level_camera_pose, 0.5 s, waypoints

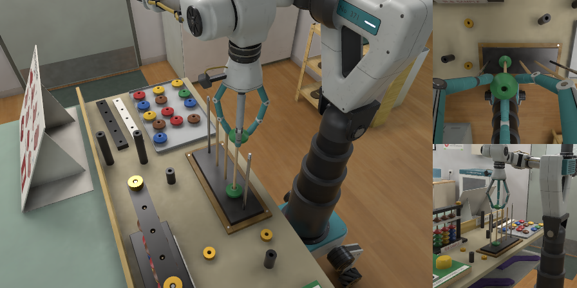R 52 514 537, 0 100 0, 9 0 100, 40, tips 0 -28 199, 22 13 199, -23 13 199. Base. Camera 765, 0 71 70, 100 0 0
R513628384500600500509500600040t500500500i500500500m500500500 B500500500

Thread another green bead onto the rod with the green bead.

R512649384500600500509500600025t500512497i483490494m517489494
